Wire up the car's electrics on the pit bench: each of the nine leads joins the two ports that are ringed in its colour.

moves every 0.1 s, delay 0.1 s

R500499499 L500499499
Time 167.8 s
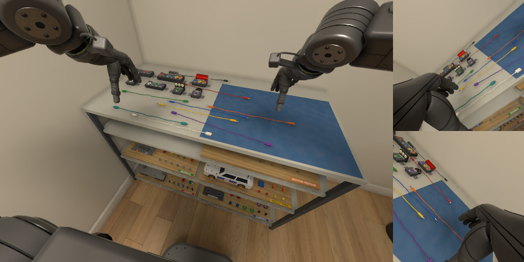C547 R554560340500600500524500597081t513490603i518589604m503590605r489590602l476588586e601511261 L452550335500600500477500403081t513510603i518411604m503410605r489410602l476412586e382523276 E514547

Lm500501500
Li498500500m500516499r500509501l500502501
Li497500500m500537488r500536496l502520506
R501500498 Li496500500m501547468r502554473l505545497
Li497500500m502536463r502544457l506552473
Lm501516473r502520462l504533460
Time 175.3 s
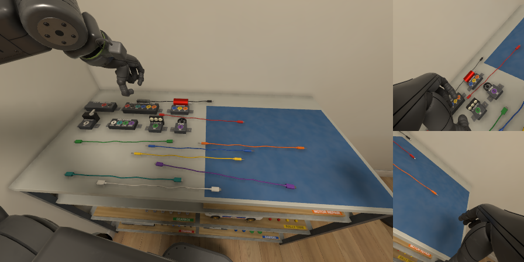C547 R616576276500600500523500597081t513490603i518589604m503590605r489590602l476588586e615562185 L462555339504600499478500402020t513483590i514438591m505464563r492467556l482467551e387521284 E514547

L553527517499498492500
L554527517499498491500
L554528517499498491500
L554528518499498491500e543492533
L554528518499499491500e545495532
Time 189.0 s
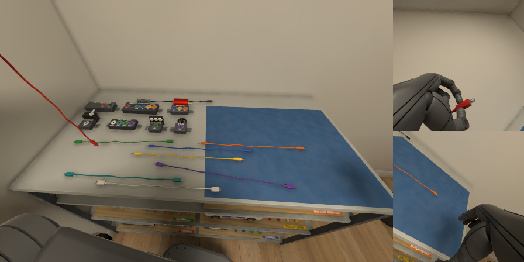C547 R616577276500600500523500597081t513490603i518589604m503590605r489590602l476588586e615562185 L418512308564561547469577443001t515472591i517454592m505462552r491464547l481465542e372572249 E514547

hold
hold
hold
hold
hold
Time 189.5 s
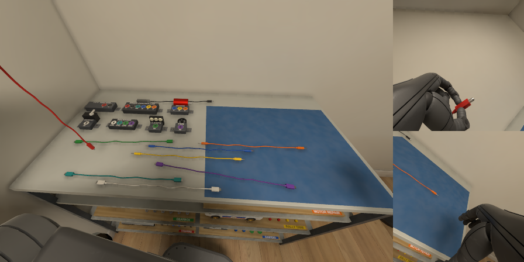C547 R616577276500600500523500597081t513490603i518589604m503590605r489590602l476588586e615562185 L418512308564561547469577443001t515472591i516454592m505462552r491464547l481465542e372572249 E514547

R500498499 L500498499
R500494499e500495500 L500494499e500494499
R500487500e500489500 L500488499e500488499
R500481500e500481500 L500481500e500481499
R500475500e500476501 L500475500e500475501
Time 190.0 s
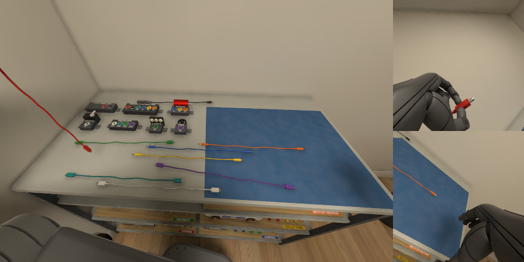C547 R616576276500600500523500597081t513490603i518589604m503590605r489590602l476588586e615562185 L418512308564561547469576443001t515472591i516454592m505462552r491464547l481465542e372572249 E514547

R500469499e501472501 L500469500e499470502
R500468499e501472501 L500468499e499469502
R500471499e501473501 L500470499e499471501
R500475500e500475500 L500474499e500475501
R500473500e500474501 L500473499e500474501
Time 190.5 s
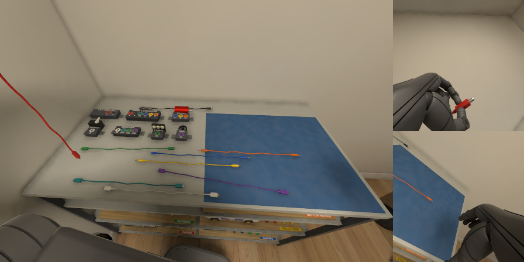C547 R616575276500600500523500597081t513490603i518589604m503590605r489590602l476588586e616561185 L418510308564561547469576443001t515472591i516454592m505462552r491464547l481465542e372570249 E514547

R500472500e500473500 L500472500e500473500
R500471499e500472500 L500471500e500472500
R500472499e500472500 L500472499e500472500
R500474499e500473499 L500474499e500474499
R500476500e500475500 L500475499e500476499
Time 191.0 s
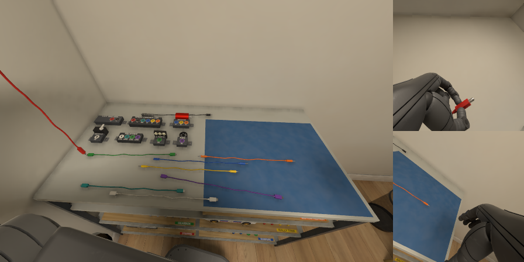C547 R616575276500600500523500597081t513490603i518589604m503590605r489590602l476588586e616562185 L418510308564561547469576443001t515472591i516454592m505462552r491464547l481465542e372572249 E514547

R500475500e500475500 L500475500e500475500
R500474500e500475500 L500474500e500475500
R500474499e500474500 L500474500e500475500
R500475499e500475499 L500475499e500476499
R500476499e500476500 L500475499e500476500
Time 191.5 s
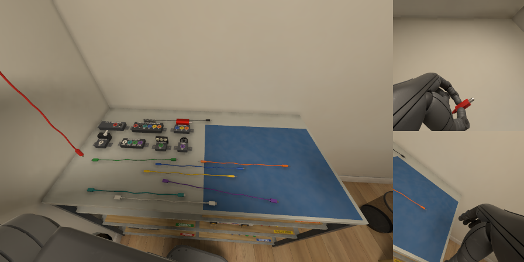C547 R616575276500600500523500597081t513490603i518589604m503590605r489590602l476588586e616561185 L418510308564561547469576443001t515472591i516454592m505462552r491464547l481465542e372570249 E514547

R500476500e500476500 L500476499e500476500
R500476500e500476500 L500476499e500476500
R500476500e500476500 L500477499e500477499
R500479499e499477499 L500479499e501479498
R500484499e498480497 L500484500e502483497
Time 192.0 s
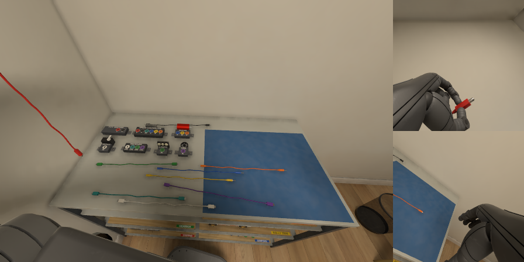C547 R616575276500600500523500597081t513490603i518589604m503590605r489590602l476588586e616561185 L418511308564561547469576443001t515472591i516454592m505462552r491464547l481465542e372571249 E514547

hold
hold
L500499499
hold
hold
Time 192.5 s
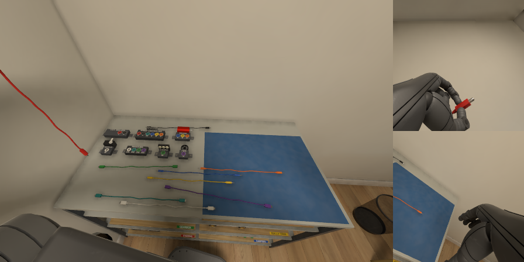C547 R616577276500600500523500597081t513490603i518589604m503590605r489590602l476588586e615562185 L418513308564561547469577443001t515472591i516454592m505462552r491464547l481465542e372573248 E514547

hold
hold
hold
hold
hold
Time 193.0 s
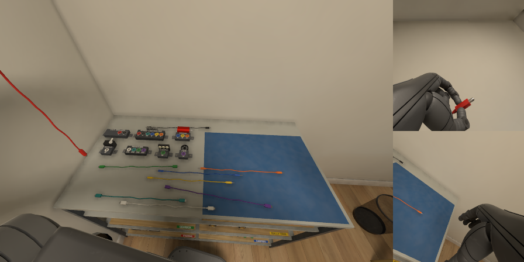C547 R616577276500600500523500597081t513490603i518589604m503590605r489590602l476588586e615562185 L418512308564561547469576443001t515472591i516454592m505462552r491464547l481465542e372572248 E514547

hold
hold
hold
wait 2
L501515500496500502500
L501530501491500505500
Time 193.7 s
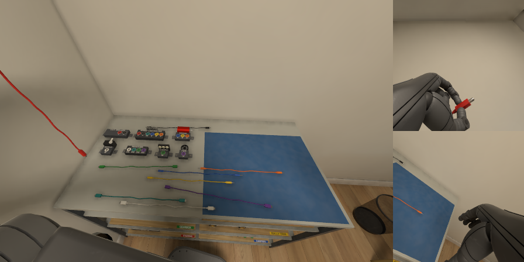C547 R616577276500600500523500597081t513490603i518589604m503590605r489590602l476588586e615562185 L418513308564561546469576443001t515472591i516454592m505462552r491464547l481465542e373573248 E514547

L501541501488500506500e502507476
L500544501487500507500t501493497e502504472
L500545500487500507500t501491496i501508495e503499468
L501545500486500508500t501490495i501510494e502494467
L501545500486500508500t502488494i502511493e503494471
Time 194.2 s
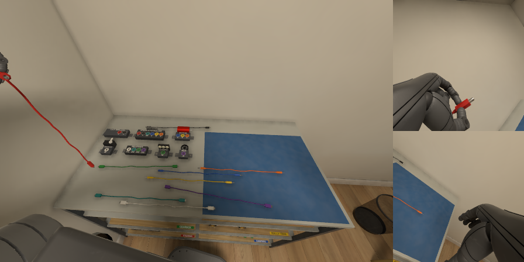C547 R616577276500600500523500597081t513490603i518589604m503590605r489590602l476588586e615562185 L418534308557576532462559429001t515472591i518454592m505462552r491464547l481465542e374574236 E514547

L501545501486500508500t501487493i501512492e502492473
L501545501487500507500t502486493i501513491e503490476
L500545502487500507500
L501545501487500508500
L501545502487500508500e501488486
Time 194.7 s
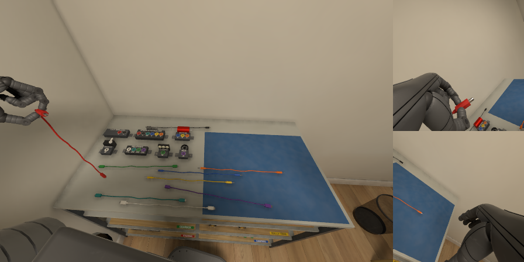C547 R616576276500600500523500597081t513490603i518589604m503590605r489590602l476588586e615562185 L418554309548586516456540419001t516472591i516454592m505462552r491464547l481465542e375571227 E514547

L501546502487500508500e500483485
L501546501486500507500
L500546501486500507500
L500545501487500508500
L501545502487500508500
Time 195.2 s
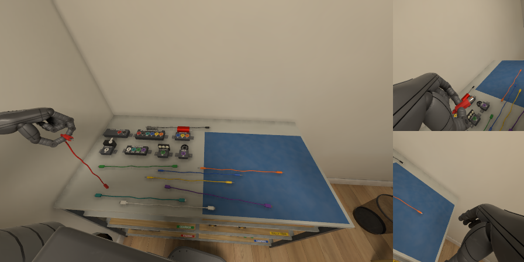C547 R616576276500600500523500597081t513490603i518589604m503590605r489590602l476588586e615562185 L418572309540592500453520414001t516472591i516454592m505462552r491464547l481465542e375564223 E514547

L501546504487500508500
L500545509488499508500e494489515
L499543517491499508500e493490524
L497540530496498509500e492491534
L495538542500498509500e491490541
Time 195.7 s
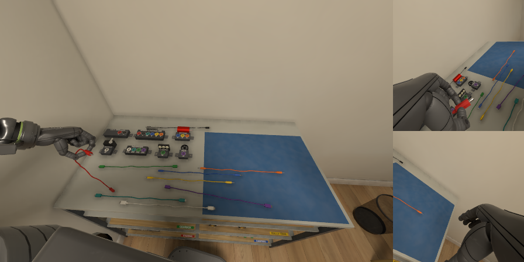C547 R616577276500600500523500597081t513490603i518589604m503590605r489590602l476588586e615562185 L418592314529594486453501412001t516472591i516454592m505462552r491464547l481465542e372560230 E514547

L494536552503497510500e492491548
L493535557505497510500
L493534560506497510500
L493534560506497510500
L493533558506497511500
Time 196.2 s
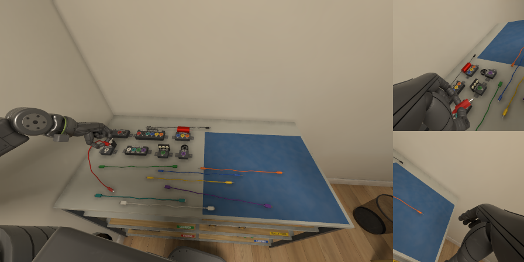C547 R616577276500600500523500597081t513490603i518589604m503590605r489590602l476588586e615562185 L415607337517598490456499410001t516472591i516454592m505462552r491464547l481465542e370556252 E514547

L494532555507498512500
L495531550509498515500
L495530546510499519500
L496529543511499522500
L496528542512499523500
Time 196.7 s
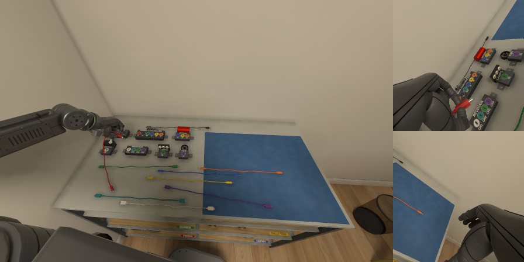C547 R616577276500600500523500597081t513490603i518589604m503590605r489590602l476588586e615562185 L411622360490600502458498409001t516472591i516454592m505462552r491464547l481465542e374554273 E514547

L496528541512499523500
L496527541512499522500t501486492
L496528541512499522500
L496528541512499522500e529512543
L497528541511500523500
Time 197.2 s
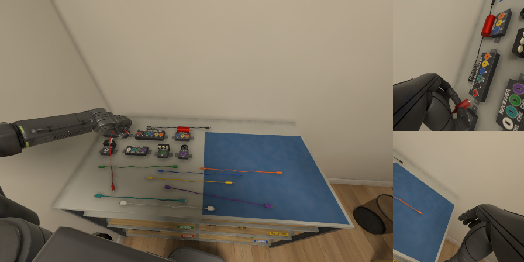C547 R616576276500600500523500597081t513490603i518589604m503590605r489590602l476588586e615562185 L408635378459590517460499409001t515472591i515454592m505462552r491464547l481465542e384557291 E514547

L497528541511500523500
L497529539511499522500
L497530536511499520500
L499529531508500514500
L500528526505500508500
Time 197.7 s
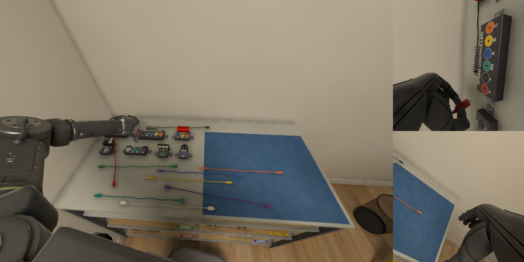C547 R615576276500600500523500597081t513490603i518589604m503590605r489590602l476588586e615562184 L406646393437573527460499408001t515472591i515454592m505462552r491464547l481465542e399567305 E514547

L500524522
L501520518
L500512512
L500505506
Lt500488494i503511493
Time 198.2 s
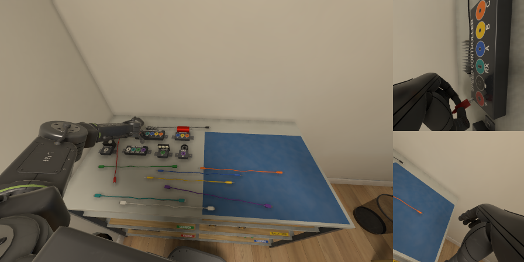C547 R615576276500600500523500597081t513490603i518589604m503590605r489590602l476588586e615562184 L406654400435571528460500408001t515472591i515454592m505462552r491464547l481465542e409575310 E514547

Lt499492496i501508495
Lt499494497i501506496
hold
hold
hold
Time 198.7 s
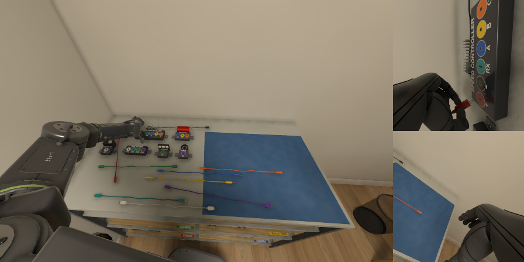C547 R615576276500600500523500597081t513490603i518589604m503590605r489590602l476588586e615562184 L406654400435571528460500408001t514472591i515453592m505462552r491464547l481465542e409575310 E514547

L500499499
hold
hold
hold
hold
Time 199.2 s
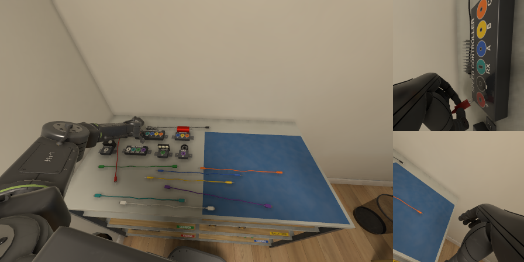C547 R615576276500600500523500597081t513490603i518589604m503590605r489590602l476588586e615562184 L406654400435571528460500408001t514472591i515453592m505462552r491464547l481465542e409575310 E514547

hold
hold
hold
L501502494
L502505491
